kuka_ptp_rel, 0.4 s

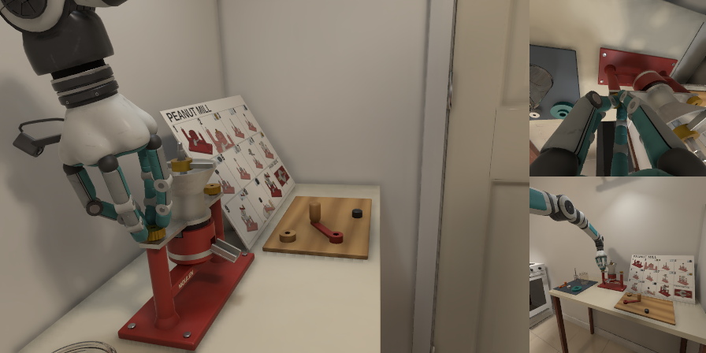R joints 10 73 40 -9 78 148, 739 -163 160, -20 -13 -97, -89 -39 24, 11, tips 0 -9 145, 13 -6 152, 11 8 151, -4 17 152, -12 -13 152. Torso joints 791. Base. Camera 624 274 320, -7 -96 -27, -99 9 -6

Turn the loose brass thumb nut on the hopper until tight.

PTP_REL {A1 0.00, A2 -2.21, A3 1.32, A4 0.04, A5 0.81, A6 -0.14}
GRIP(37.4)
SET_thumb({thumb_x 0.0, thumb_y 21.4, thumb_z -9.2})
SET_index({index_x 24.0, index_y -4.2, index_z 9.1})
SET_middle({middle_x 15.4, middle_y 14.6, middle_z 8.1})
SET_ring({ring_x -5.0, ring_y 25.5, ring_z 10.0})
SET_little({little_x -30.9, little_y 9.6, little_z 9.4})
